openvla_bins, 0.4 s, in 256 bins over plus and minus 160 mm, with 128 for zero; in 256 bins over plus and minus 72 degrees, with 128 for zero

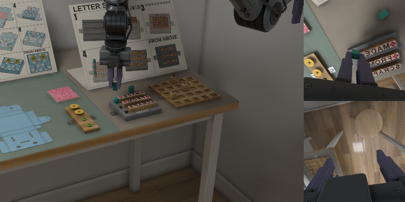R 471 -230 1519, -5 89 46, 50 42 -75, 94. L -119 -56 1640, -5 88 46, 100 7 -2, 15. Base. Camera 794, 5 -89 -46

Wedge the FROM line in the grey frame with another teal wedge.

128 128 128 128 128 128 255 138 144 102 124 192 162 21 128 128 128
